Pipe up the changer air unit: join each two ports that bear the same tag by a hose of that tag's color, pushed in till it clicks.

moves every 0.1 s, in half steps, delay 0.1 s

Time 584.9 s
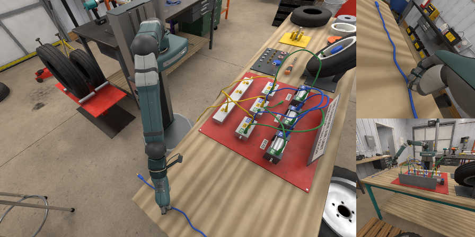C551 R474675285501598482504482402001t516540624i524556625m506556625e466569387

R451504539502508501500t498493502
R463506531t497493502
R473506522503504500500
R484506513t497493501
R492506506
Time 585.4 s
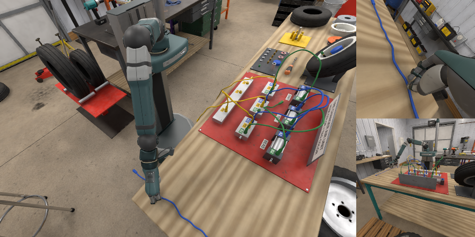C551 R465674293500598482499482402003t515539624i524556625m506556625e462562389

R496506505500500500500
hold
Rt498493501
Rt498493502
hold
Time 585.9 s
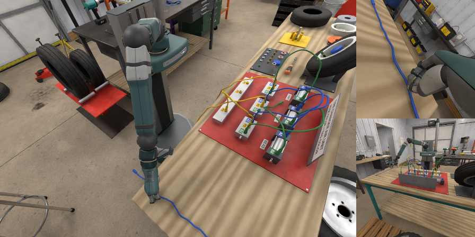C551 R464674293500598482499482402004t515537624i524556625m506556625e461562389

hold
hold
R499482502t499480501i500511500m500512500
R497458503502498501500t499477500
R494438510504488514500t501486499
